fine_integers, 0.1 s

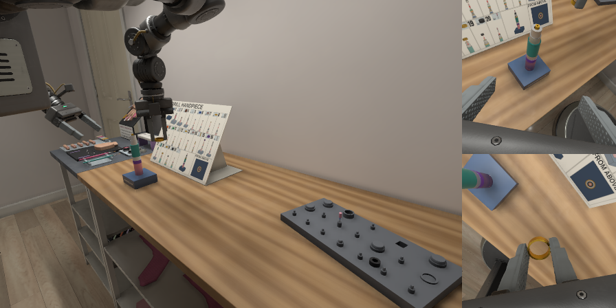R 533 -139 194, 0 0 -100, 43 -90 0, 28. L 542 129 210, 13 -72 -68, -98 -18 0, 110. Camera -221 -543 390, 93 21 -31, 20 -98 -5
53280,-13912,19434,30618,6970,41,2818,54197,12948,20968,19068,-15922,8402,11000

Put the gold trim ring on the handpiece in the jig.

55577,-8546,20652,30791,6096,181,27,54185,12966,21030,19068,-15922,8406,11000
